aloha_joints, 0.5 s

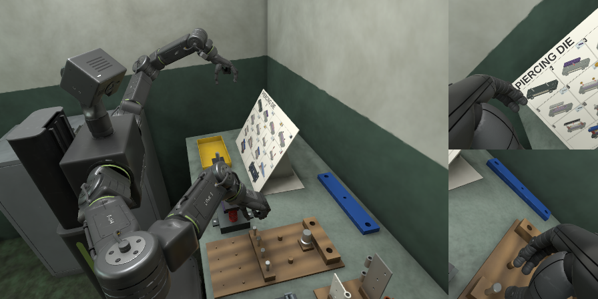R joints 127 68 -126 135 63 -65 73, 449 -234 107, 0 0 -100, 100 0 0, 22, tips 12 22 105, 20 57 105, 5 57 105, -8 34 56, -18 33 50. L joints 150 62 -121 99 -81 79 -148, 500 328 334, 0 0 -100, -100 0 0, 65, tips 13 0 104, 20 -78 105, 5 -78 105, -8 -34 56, -18 -33 50. Torso joints 610. Base. Camera 312 -739 680, 12 83 -54, 98 -19 -9
[2.622, 1.087, -2.104, 1.719, -1.408, 1.377, -2.577, 0.81, 0.013, 0.000, 0.104, 0.020, -0.078, 0.105, 0.005, -0.078, 0.105, -0.008, -0.034, 0.056, -0.018, -0.033, 0.050, 2.214, 1.195, -2.199, 2.355, 1.094, -1.137, 1.268, 0.27, 0.012, 0.022, 0.105, 0.020, 0.057, 0.105, 0.005, 0.057, 0.105, -0.008, 0.034, 0.056, -0.018, 0.033, 0.050, 0.610, 0.000, 0.000, 0.000]

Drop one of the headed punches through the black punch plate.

[2.622, 1.087, -2.104, 1.719, -1.408, 1.377, -2.577, 0.81, 0.013, 0.000, 0.104, 0.020, -0.079, 0.105, 0.005, -0.078, 0.105, -0.009, -0.034, 0.055, -0.017, -0.033, 0.049, 2.203, 1.193, -2.200, 2.357, 1.080, -1.134, 1.278, 0.29, 0.012, 0.022, 0.105, 0.020, 0.057, 0.105, 0.005, 0.057, 0.105, -0.008, 0.034, 0.056, -0.017, 0.033, 0.049, 0.610, 0.000, 0.000, 0.001]
